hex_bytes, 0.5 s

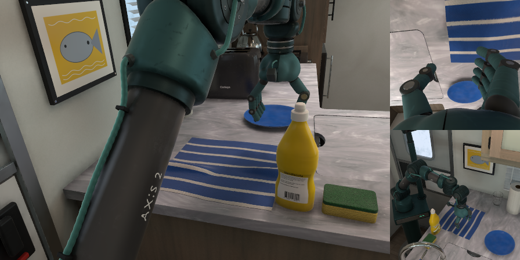R 185 284 700, 0 100 0, -92 0 39, 75, tips 0 -48 145, 35 46 146, 12 46 147, -12 46 147, -35 46 146. Camera 1331, -3 41 91, 100 8 0

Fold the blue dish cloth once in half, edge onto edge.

74886E9457F97FC369648800800800800800800800800800800800800800800800
